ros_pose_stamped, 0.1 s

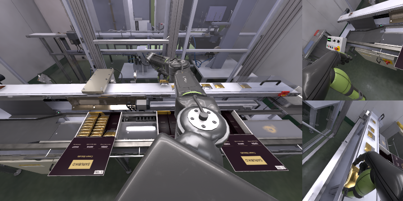R 378 -719 150, 2 -5 -100, -82 -57 2, 45, tips 15 6 124, 15 87 125, 6 44 69, -10 41 61, -21 40 55. L 450 252 360, 0 0 -100, -100 0 0, 96, tips 15 12 123, 21 -106 124, 4 -106 125, -13 -107 122, -28 -104 102. Base. Head -56 45. Camera 68 -69 625, 39 -58 -71, -83 -56 0
right_pose: {position: {x: 0.3782, y: -0.7186, z: 0.1498}, orientation: {x: 0.885, y: -0.465, z: 0.020, w: 0.019}}
right_gripper: {position: 0.0449}
right_thumb: {thumb_x: 0.0153, thumb_y: 0.0055, thumb_z: 0.1245}
right_index: {index_x: 0.0154, index_y: 0.0873, index_z: 0.1251}
right_middle: {middle_x: 0.0064, middle_y: 0.0436, middle_z: 0.0685}
right_ring: {ring_x: -0.0097, ring_y: 0.0410, ring_z: 0.0612}
right_little: {little_x: -0.0213, little_y: 0.0400, little_z: 0.0554}
left_pose: {position: {x: 0.4500, y: 0.2524, z: 0.3597}, orientation: {x: 0.707, y: -0.707, z: -0.001, w: 0.001}}
left_gripper: {position: 0.0960}
left_thumb: {thumb_x: 0.0151, thumb_y: 0.0120, thumb_z: 0.1231}
left_index: {index_x: 0.0211, index_y: -0.1057, index_z: 0.1242}
left_middle: {middle_x: 0.0040, middle_y: -0.1062, middle_z: 0.1253}
left_ring: {ring_x: -0.0125, ring_y: -0.1069, ring_z: 0.1215}
left_little: {little_x: -0.0281, little_y: -0.1044, little_z: 0.1022}
base: {forward: 0.0000, left: 0.0000, turn_left: 0.000}
head: {pan: -0.976, tilt: 0.785}

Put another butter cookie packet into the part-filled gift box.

right_pose: {position: {x: 0.3669, y: -0.7035, z: 0.1644}, orientation: {x: 0.885, y: -0.465, z: 0.019, w: 0.018}}
right_gripper: {position: 0.0302}
right_thumb: {thumb_x: 0.0153, thumb_y: 0.0094, thumb_z: 0.1246}
right_index: {index_x: 0.0155, index_y: 0.0838, index_z: 0.1252}
right_middle: {middle_x: 0.0064, middle_y: 0.0436, middle_z: 0.0681}
right_ring: {ring_x: -0.0098, ring_y: 0.0407, ring_z: 0.0613}
right_little: {little_x: -0.0207, little_y: 0.0400, little_z: 0.0557}
left_pose: {position: {x: 0.4497, y: 0.2524, z: 0.3599}, orientation: {x: 0.707, y: -0.707, z: 0.000, w: 0.001}}
base: {forward: 0.0001, left: 0.0000, turn_left: 0.000}
head: {pan: -0.973, tilt: 0.785}
